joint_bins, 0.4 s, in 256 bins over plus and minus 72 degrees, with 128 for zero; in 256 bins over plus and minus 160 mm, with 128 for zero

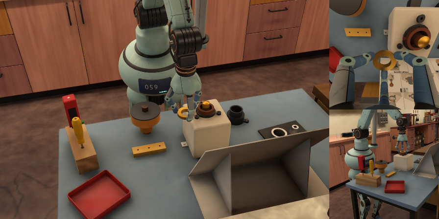R joints -12 19 106 -2 46 -58, 443 98 196, 0 0 -100, 32 95 0, 50, tips 0 -32 146, 29 17 146, -29 17 146. Torso joints 261. Base. Camera 1325 11 886, -79 2 -61, 4 100 -3

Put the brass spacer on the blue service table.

141 145 117 130 122 115 64 128 128 128 128 128 128 128 128 128 128 128 128 128
